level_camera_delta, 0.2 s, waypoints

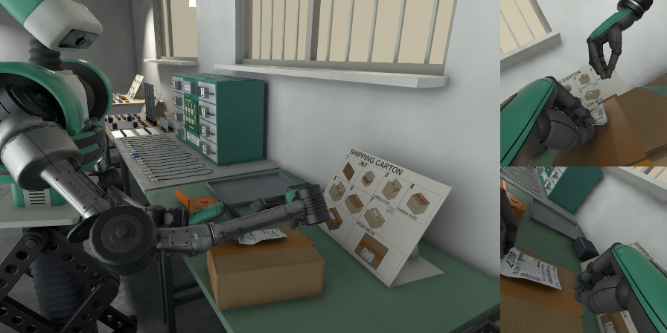R 109 395 748, 2 91 42, 0 -42 91, 0, tips 14 42 124, 22 51 126, 4 50 125, -13 51 122, -27 53 109. L -23 446 784, 78 63 0, -62 76 -18, 0, tips 15 -37 124, 21 -48 125, 4 -49 125, -12 -46 121, -28 -49 109. Base. Camera 574, 0 31 95, 100 -1 0

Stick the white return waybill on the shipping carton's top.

R492505517485495500502t500493500i500508501m499509500r500508501l499507501 L500501500500500500500t502492497i499507497m500502499r500499500l500499500 B500500500
